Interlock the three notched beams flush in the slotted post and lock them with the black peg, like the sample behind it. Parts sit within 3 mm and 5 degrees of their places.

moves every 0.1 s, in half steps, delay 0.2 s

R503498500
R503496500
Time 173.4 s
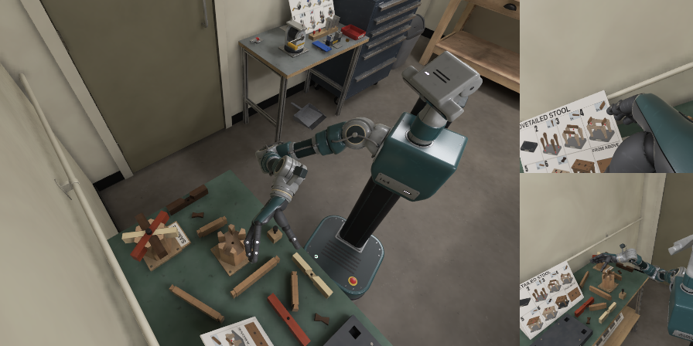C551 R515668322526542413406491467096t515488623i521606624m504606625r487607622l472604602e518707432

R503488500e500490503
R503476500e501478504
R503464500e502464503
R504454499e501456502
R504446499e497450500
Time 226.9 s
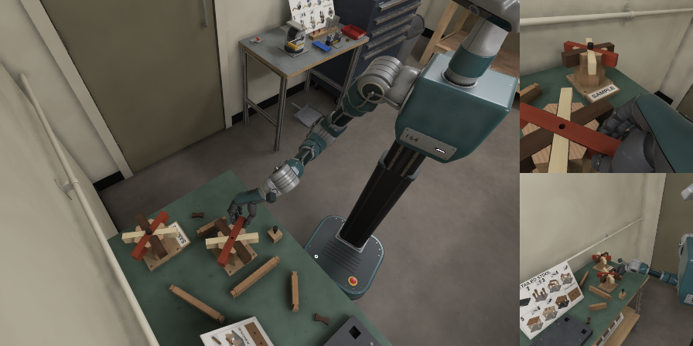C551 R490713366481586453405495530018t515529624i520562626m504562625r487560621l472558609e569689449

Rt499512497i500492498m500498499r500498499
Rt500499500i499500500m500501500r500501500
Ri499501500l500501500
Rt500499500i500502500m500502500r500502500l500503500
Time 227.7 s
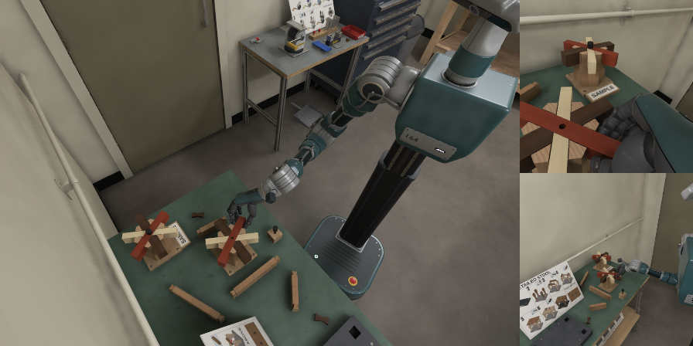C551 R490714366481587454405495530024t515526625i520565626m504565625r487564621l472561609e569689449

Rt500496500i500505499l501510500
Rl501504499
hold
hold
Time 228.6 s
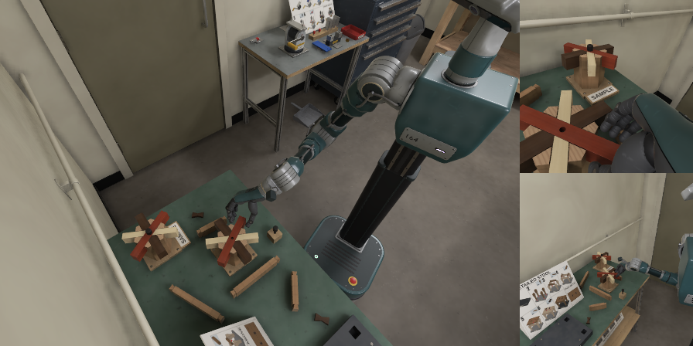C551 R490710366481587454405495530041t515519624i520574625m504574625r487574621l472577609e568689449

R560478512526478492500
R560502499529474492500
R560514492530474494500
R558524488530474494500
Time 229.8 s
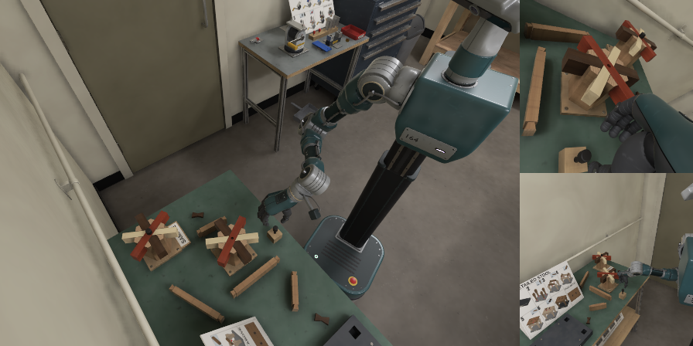C551 R520713367500600497401499487041t515519624i520574625m504574625r487574621l472577609e558685451

hold
R503500500
R503506500t500501500r500498500l500498500
R503520500498502501500t500506499i500498500m501499500
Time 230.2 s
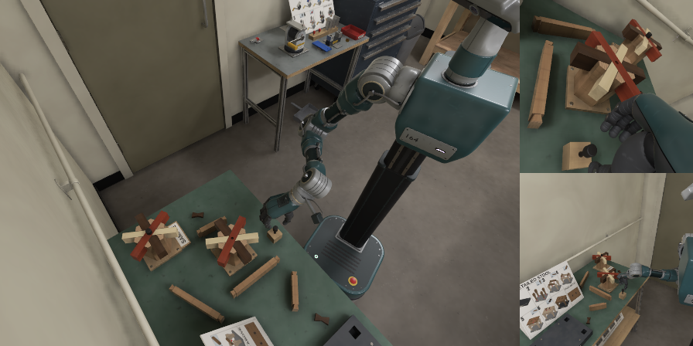C551 R521716367500600501401500484041t515519624i520574625m504574625r487574621l472577609e558685451

R502530499t500502500i501500500r501500500
R502536499t500503500i501499500m500499500r500499500
R502532499t501508499i500496500m500497500
R503524500t500499500i500501500m499500500
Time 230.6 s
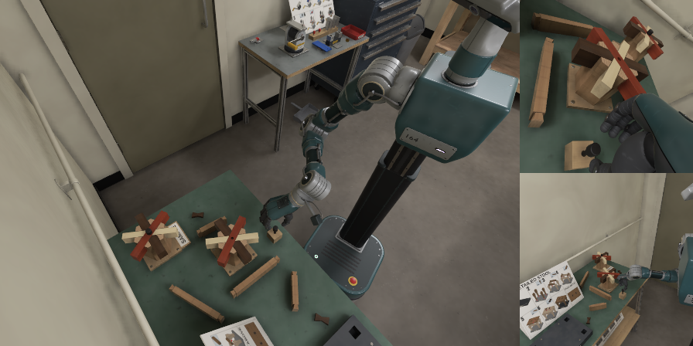C551 R521718367500600500401500485037t515522624i520573625m504574625r487573621l472575609e560686451

R503514500i500499500m500499500
R503506500
Ri500499500
hold
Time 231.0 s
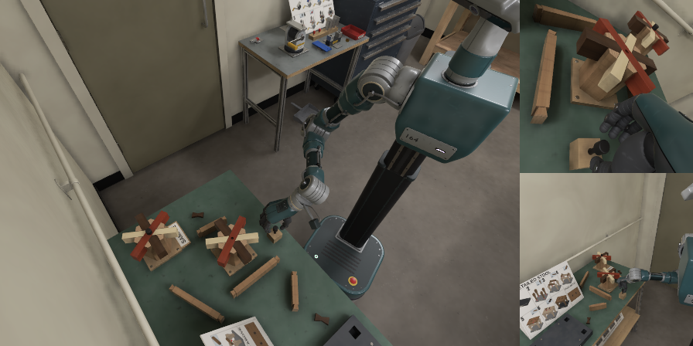C551 R521724367500600501401500485034t515523624i521573625m504572625r487572621l472575609e561686452

hold
Rt500504500i500497500m500496500r500496500l500495500
Ri500496500m500495500l500494500
Rt500504500i500496500m500495500r500496500l501494500
Rt500504500i500496500m500495500r500496500l501495500
Ri500496500m500495500r500496500l500495500
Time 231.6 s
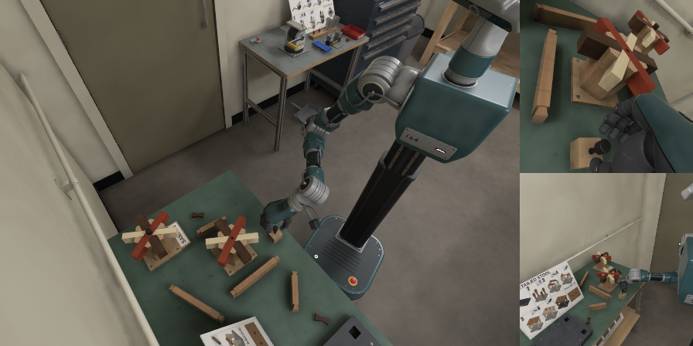C551 R521725367500600500401500485030t515524624i521569625m504568625r487569621l472571609e561686452

Rt500503500i500496500m500495500r500496500l500496500
Rt500503500i500496500m500495500r500496500l500496500
Rt500504500i500496500m500495500r500496500l500495500
Rt500504500i500496500m500495500r500496500
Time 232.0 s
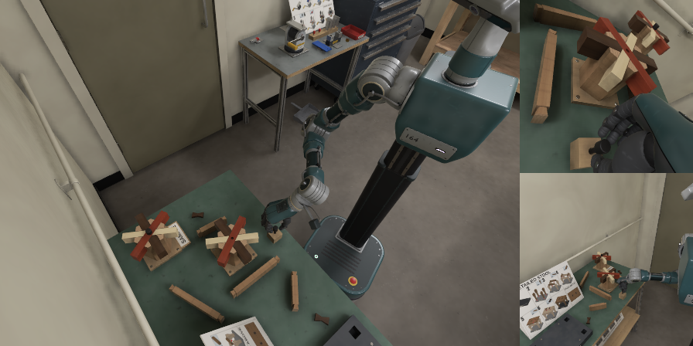C551 R521725367500600500401500485020t515528624i521564625m504562625r487564621l472564609e561686452

Rt500504500i500496500m500495500r500496500l500496500
Rt500499500i500496500m500500499r500496500l500496500
Ri500495500m500501499r500496500l500496500
Rt500504499i500499500m500498499r500494500l500496500
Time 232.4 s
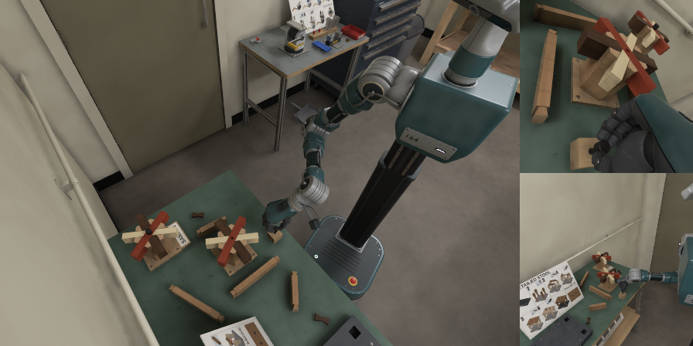C551 R521725367500600500401500485013t515531624i521559625m504557626r487559621l472559609e561686452

Rt501512497i500498498m500495499
Rt501513497i499497498
Rt501512497i499495498
Rt500511497i499494498m501494498
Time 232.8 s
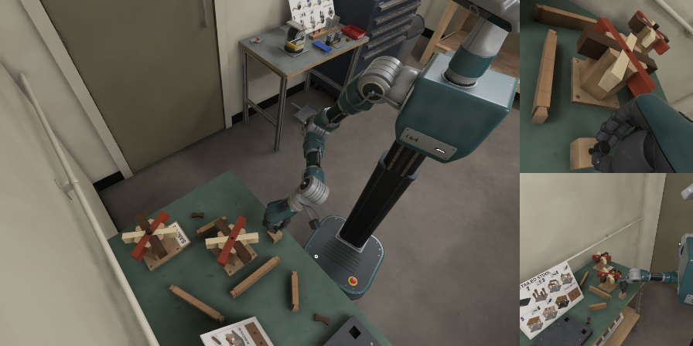C551 R521725367500600500401500485011t515532624i521558625m504557625r487553621l472554609e561686452

hold
R503492500
R503474500i500494498
R503450500e483494500
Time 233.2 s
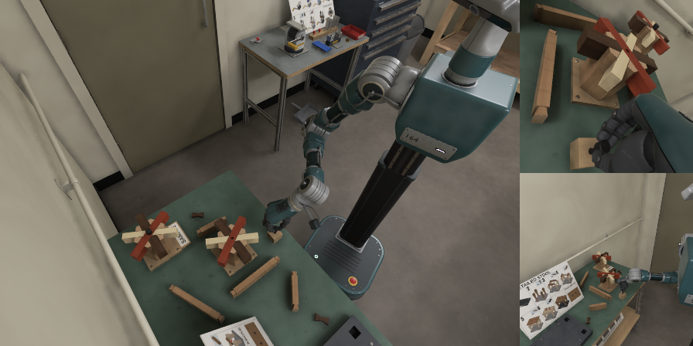C551 R521725367500600500401500485010t516533624i521558625m504557626r487552621l472554609e561686452

R500426500e474492494
R494408499500498500500t500512496m500494497e465492485
R485400493500494500500t500513496i499493498m500493497e458492476
R472402488500490500500t500515495e448488468
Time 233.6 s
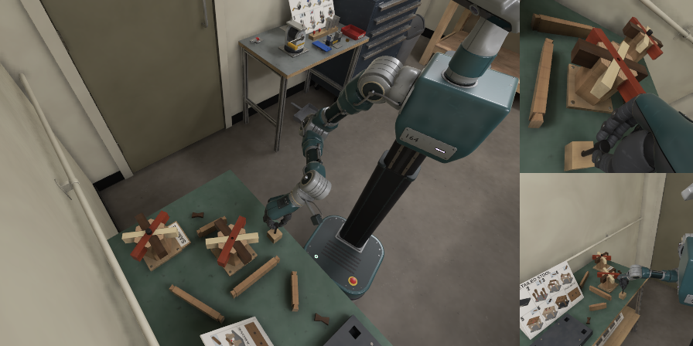C551 R521718367500600500401500485010t516533624i521558625m504557626r487552621l472554609e558685451

R453408479500486500500t500515495i500492497m501492496e439480462
R436422472500482500500e435474463
R421442465500478500500
R415462462500476500500
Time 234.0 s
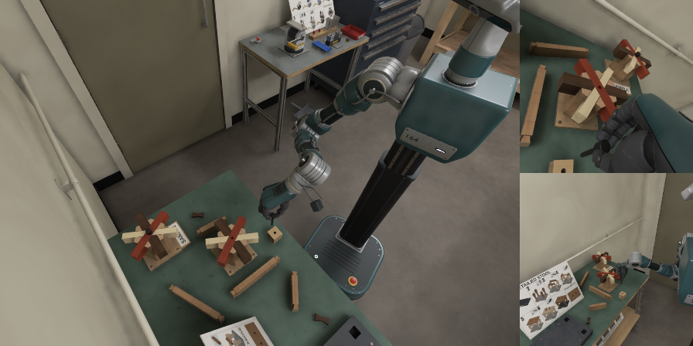C551 R515696364500600500402500479009t516534624i521558625m504557626r487552621l472554609e549683445

R412478462500476500500
R419492464500476500500
R429504469500478503500
R445514475498484501500
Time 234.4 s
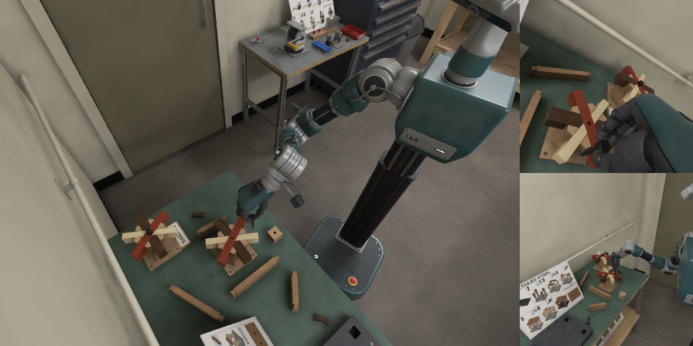C551 R498688357500600500407500463009t516533624i522557625m504557626r487552621l472554609e537677438

R466520483498490501500
R480522489498494501500
hold
hold
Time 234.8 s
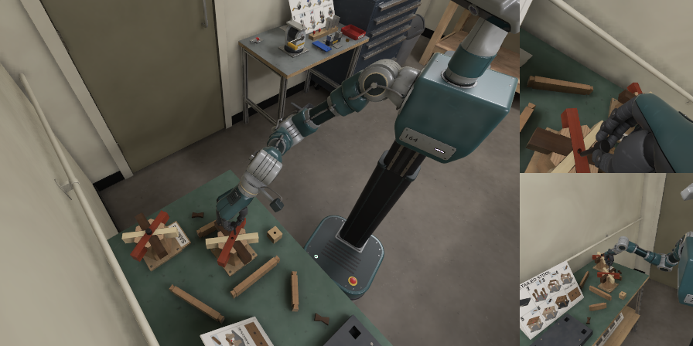C551 R486690351501600500412501452009t516533624i522557625m504557626r487552621l472554609e533674435

hold
hold
R503500500501500502500
R503502498503500505500
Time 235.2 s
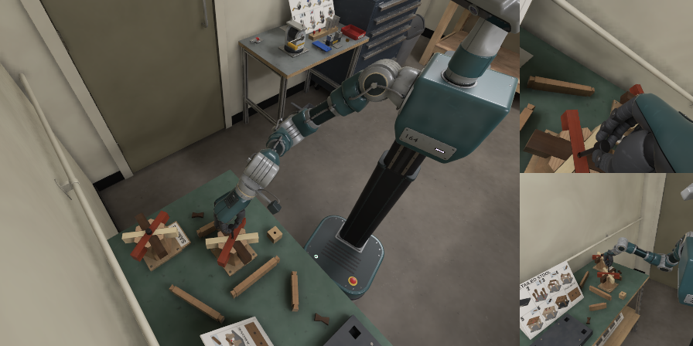C551 R485692351500600499413500451009t516533624i522557625m504557626r487552621l472554609e533674435

R503504498506500508500
R503508498
R504510499
R503512500m500491496
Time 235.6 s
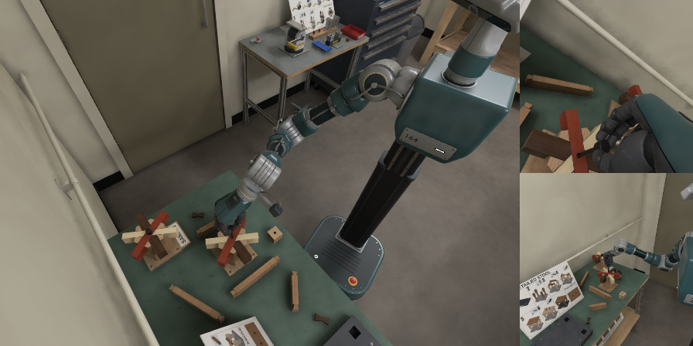C551 R485692350497600501413498451009t516533624i522557625m504557626r487552621l472554609e533674435

R503510500
R503510500
R504510499
R503512500
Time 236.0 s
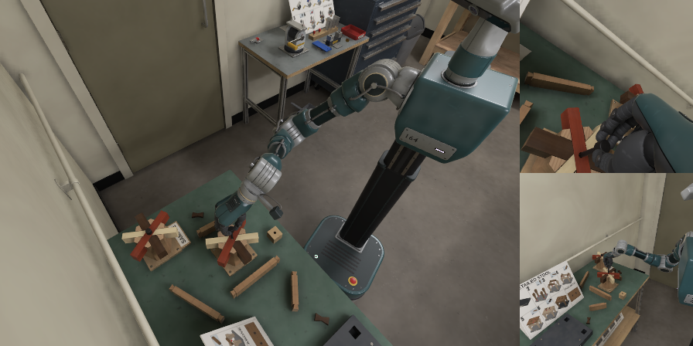C551 R485695350496600502413498451009t516534624i522557625m503557626r487552621l472554609e534675435

R503510500
R503510500
R504510499t499515495m501491495
R503510500
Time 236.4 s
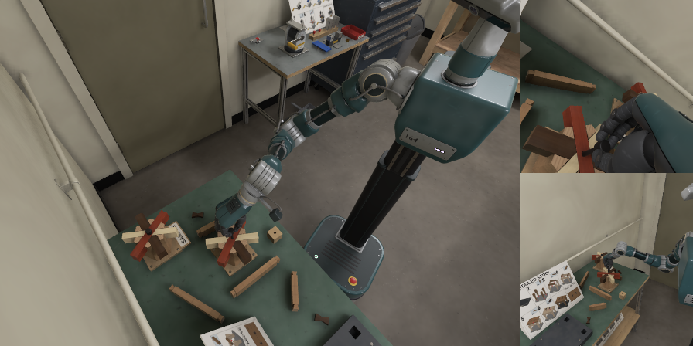C551 R485697350496600502413498451009t516534624i522557625m503557626r487552621l472554609e534675436

R503510500
R503510500
R503510500
R503510500
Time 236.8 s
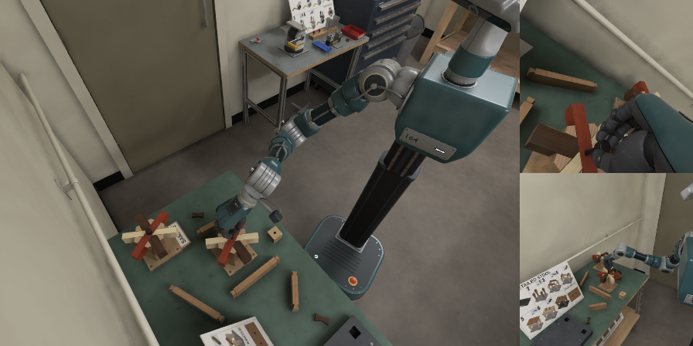C551 R485700350496600502413498451008t516534624i522557625m503557625r487552621l472554609e535676436

R503510500
R503510500
R503510500
R503510500
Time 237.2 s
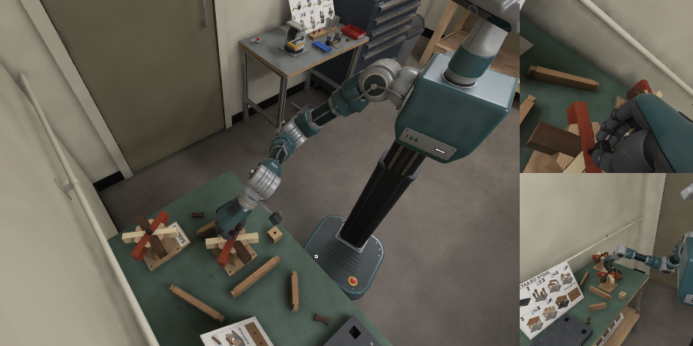C551 R485702350496600502413498451008t516534624i522557625m503557625r487552621l472554609e536677436

R503510500
R503510500t499514495i499494498m502490495
R503510500
R502510499
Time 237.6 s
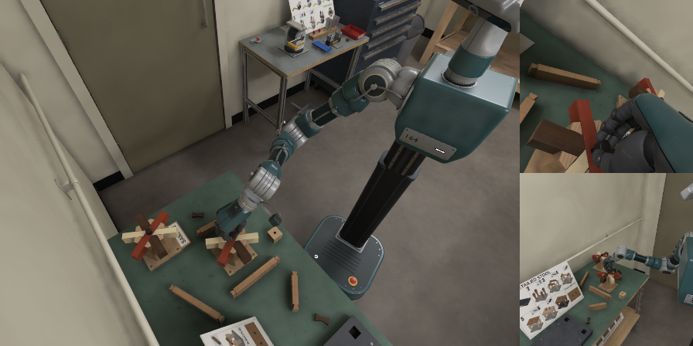C551 R485704350497600502413498451009t516534624i522557625m503557625r487552621l472554609e537677437

R502510499
R504510499
R504510499
hold
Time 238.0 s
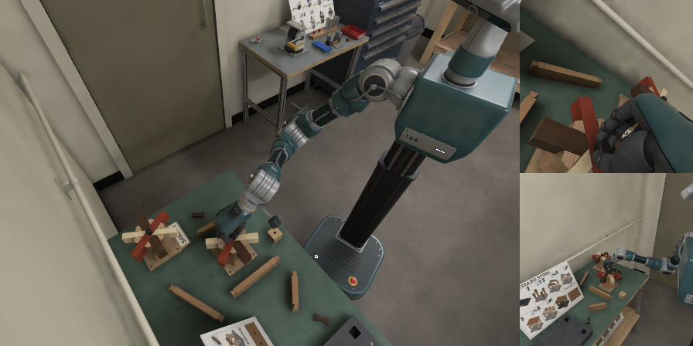C551 R485707350496600502413498451009t516533624i522557625m505557625r487552621l472554609e537678437

R503502500
hold
hold
Rt499509498i499497499m500494497
Rt500502500i500499500m500499500
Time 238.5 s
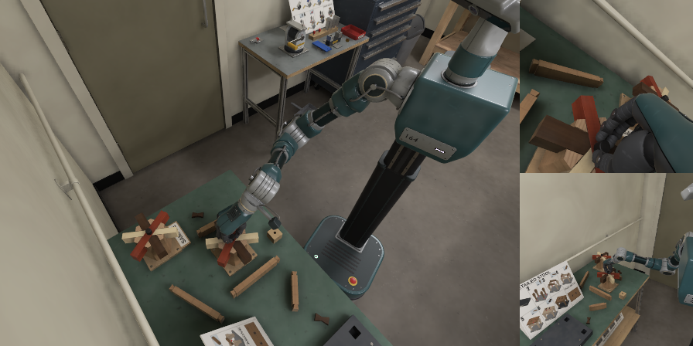C551 R485708350496600502413498451009t516533624i522557625m505557625r487552621l472554609e538678437

Rt500499500i500501500m500501500r500501500l500501500
Rt500499500i500501500m500501500r500502500l500502500
Rt500498499i500502499m500502499r500503500l500503500
Rt500498500i500503500m500502500r500503500l500503500
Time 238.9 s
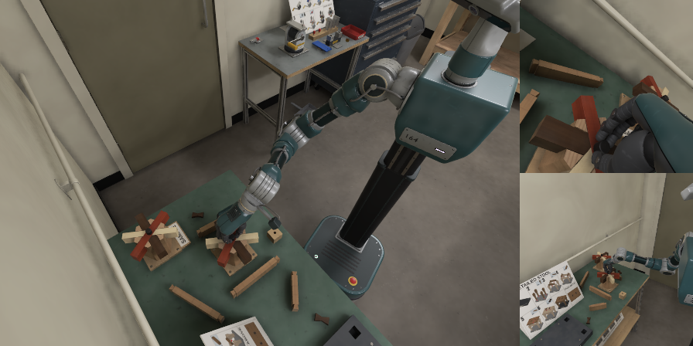C551 R485708350496600502413498451013t516531624i522558625m505558626r487552621l472554609e538678437

Rt500493499i500508500m500509499r500511500l500507500
Rt500489500i500513501m500513500r500515500l500517500
Ri500512500m500512500r501513500l500515501
Rr500511500l500511500
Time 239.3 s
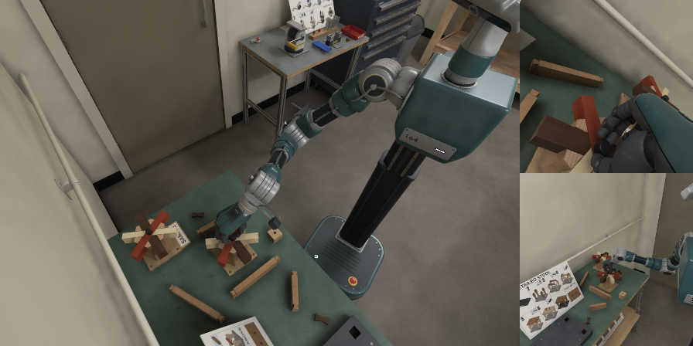C551 R485708350496600502413498451023t516526624i522564625m504565625r487561621l472561609e538678437

Ri499503500l501506500
hold
R503490500
R503470500
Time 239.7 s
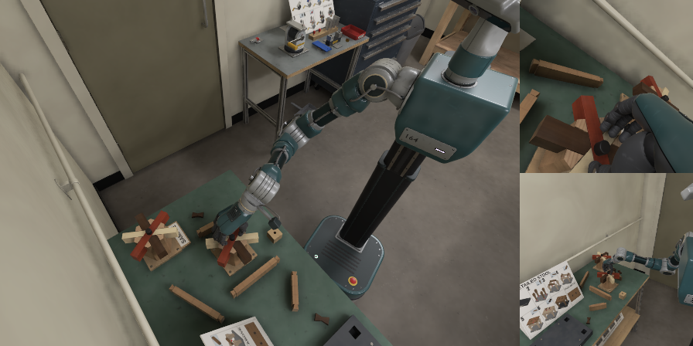C551 R485708350496600502413498451040t515519624i521574625m504574625r487574621l472576609e538678437

R504444502
R507422503e472478495
R513410508
R526410516
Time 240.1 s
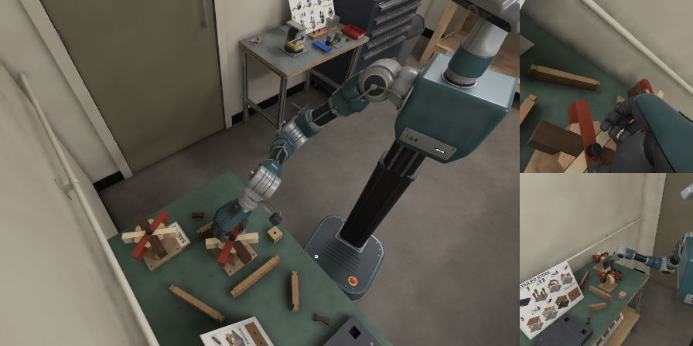C551 R485701350496600502413498451041t515519624i521575625m504574625r487575621l473577609e537677436

R541420527
R553442534
R555464537
R551482535
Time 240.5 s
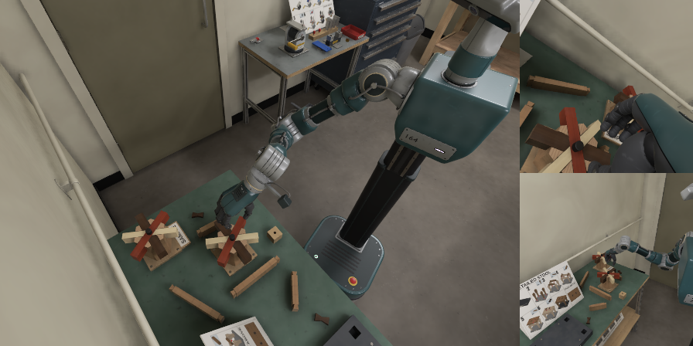C551 R489685353496600502413497451041t515519624i521575625m504574625r487575621l473577609e532673437

R540492526
R524498513
hold
hold
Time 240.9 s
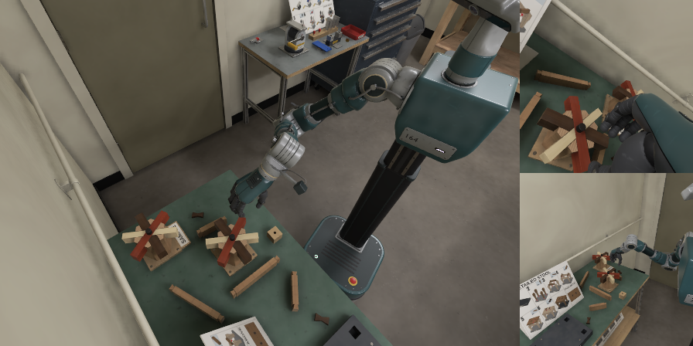C551 R499680360496600502413497451041t515519624i521575625m504574625r487575621l473577609e534673442

hold
hold
hold
hold
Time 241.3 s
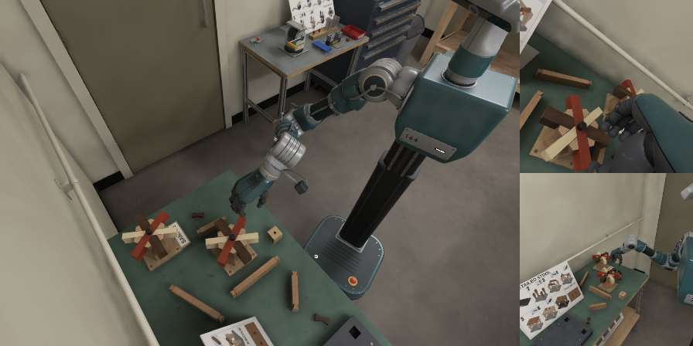C551 R499681360496600502413498451041t515519624i521575625m504574625r487575621l473577609e534673443

hold
hold
hold
hold
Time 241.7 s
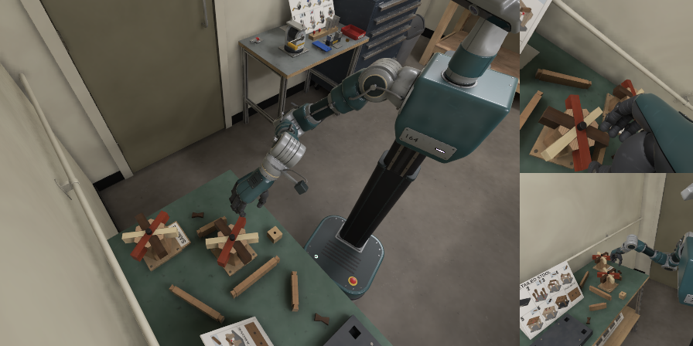C551 R499680360496600502413498451041t515519624i521575625m504574625r487575621l473577609e534673443

hold
hold
hold
hold
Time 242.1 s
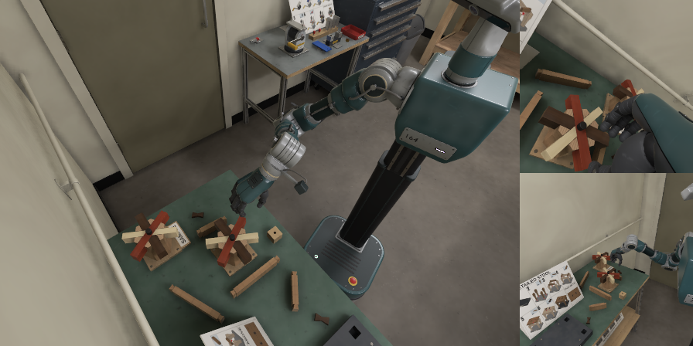C551 R499680360496600502413498451041t515519624i521575625m504574625r487575621l473577609e534673443

done
